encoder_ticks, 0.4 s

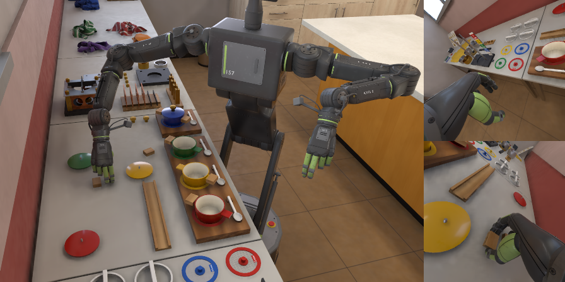R joints 48 67 -76 84 97 -30 -32, 479 -365 15, 0 0 -100, 81 59 0, 36, tips 15 21 124, 24 73 126, 7 72 125, -10 40 66, -22 39 59. L joints 71 91 -73 134 62 -63 50, 385 334 230, -1 0 -100, -100 0 1, 53, tips 15 -13 124, 24 -81 126, 6 -80 125, -10 -40 66, -22 -39 59. Torso joints 456. Base. Camera 1356 384 936, -77 -30 -56, -39 92 4
2599,2809,1181,3008,3151,1704,1678,36,15,21,124,24,73,126,7,72,125,-10,40,66,-22,39,59,2854,3084,1220,3577,2748,1335,2620,53,15,-13,124,24,-81,126,6,-80,125,-10,-40,66,-22,-39,59,456,0,0,2048

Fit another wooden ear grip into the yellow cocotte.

2604,2813,1182,3014,3146,1698,1687,19,16,38,121,23,64,123,6,63,123,-10,40,61,-21,41,56,2854,3084,1220,3578,2748,1335,2620,53,15,-13,124,24,-81,126,6,-81,125,-10,-40,66,-21,-39,59,456,0,0,2048
